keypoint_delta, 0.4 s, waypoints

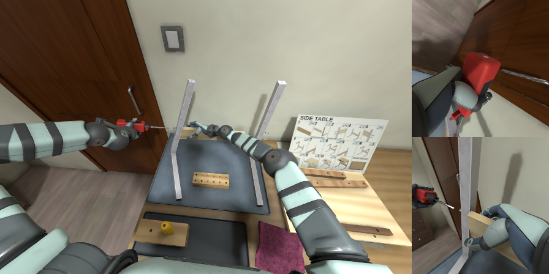R -95 512 489, -87 43 -24, -34 -16 93, 50, tips 13 8 104, 18 71 106, 4 70 106, -11 71 102. L -322 430 483, 13 -2 99, 37 -93 -7, 11, tips 17 -26 101, 18 -51 104, 3 -46 101, -10 -54 101. Base. Head 6 48. Camera 701, 0 74 67, 100 0 0

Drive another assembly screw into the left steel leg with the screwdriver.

R495498498502501497499499505t500500500i500500500m500500500 L500499500496511500504491499t505463480i497533483m500502499r500506498 B500500500
